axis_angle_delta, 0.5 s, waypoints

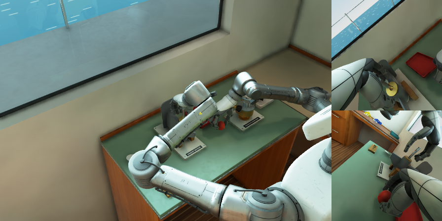R 591 -117 67, 0 0 -100, 27 96 0, 28, tips 15 29 134, 26 74 135, 6 73 135, -11 46 60. L 658 57 173, 0 0 -100, -99 11 0, 54, tips 13 -16 134, 25 -86 136, 6 -86 135, -11 -86 131. Camera -140 721 1123, 61 -43 -66, -59 -80 -2

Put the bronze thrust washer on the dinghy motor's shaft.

right position: 0.0 0.0 0.0; gripper: 1.3; thumb: -0.2 1.1 -0.3; index: 0.0 -0.4 -0.1; middle: 0.0 -0.7 -0.3; ring: 0.0 0.0 0.0
left position: 0.0 0.0 6.8; gripper: 5.5; thumb: 0.0 0.1 0.0; index: 0.0 -0.1 0.0; middle: 0.0 0.0 0.0; ring: 0.0 -0.1 0.0
